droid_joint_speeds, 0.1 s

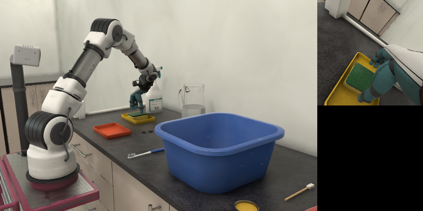R joints -19 37 8 90 42 44 -93, 816 268 59, 0 0 -100, 1 100 0, 78, tips 15 0 125, 21 93 126, 4 93 125, -12 93 122. Camera 46 -1088 445, 54 81 -23, 83 -56 -2

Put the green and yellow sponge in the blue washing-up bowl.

[-0.05, 0.10, -0.06, 0.09, 0.17, -0.13, -0.22, 0.21, 0.000, 0.000, 0.000, -0.001, 0.009, -0.010, 0.000, 0.000, 0.000, 0.000, 0.000, 0.000]
